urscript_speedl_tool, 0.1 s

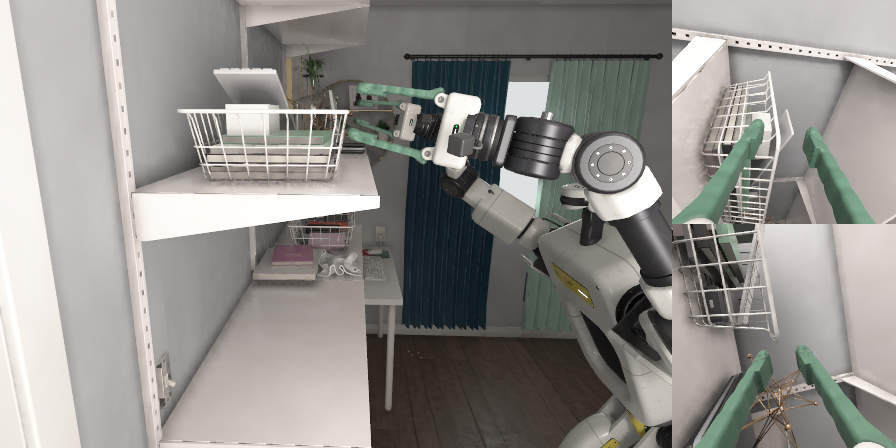R 69 1 1257, -96 -19 -20, 19 -98 0, 30. L 42 2 689, -93 -18 33, 19 -98 0, 50. Camera 1745, 0 25 97, 100 0 0

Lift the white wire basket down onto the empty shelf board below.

speedl(in_tool([-0.011, -0.032, 0.138, 0.00, 0.00, 0.00]), a=5) # right
rq_move(192) # right
speedl(in_tool([0.016, -0.037, 0.203, 0.00, 0.00, 0.00]), a=5) # left
rq_move(152) # left
